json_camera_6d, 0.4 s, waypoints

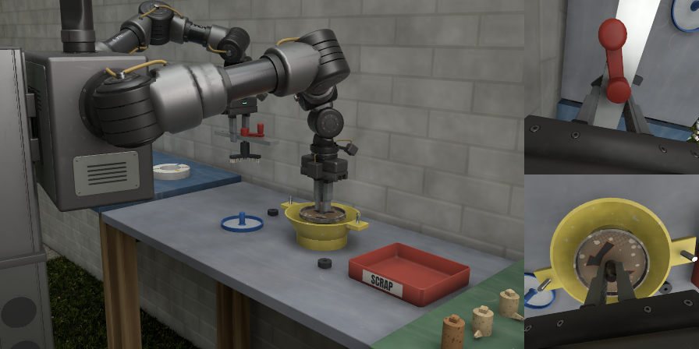R 149 76 1405, 0 97 24, 70 17 -69, 14. L -70 -115 1746, 0 97 24, -72 17 -68, 35. Base. Camera 508, 0 -97 -24
{"right": {"position": [0.149, 0.076, 1.405], "rotation": [0.715, -0.165, 0.679, 0.699, 0.173, -0.694], "gripper": 0.014}, "left": {"position": [-0.070, -0.115, 1.746], "rotation": [0.697, 0.173, -0.696, -0.717, 0.167, -0.677], "gripper": 0.035}, "base": [0.000, 0.000, 0.000]}

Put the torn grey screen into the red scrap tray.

{"right": {"position": [0.191, 0.043, 1.332], "rotation": [0.715, -0.165, 0.679, 0.699, 0.173, -0.694], "gripper": 0.006}, "left": {"position": [-0.070, -0.116, 1.745], "rotation": [0.697, 0.170, -0.696, -0.717, 0.168, -0.677], "gripper": 0.026}, "base": [0.000, 0.000, 0.000]}
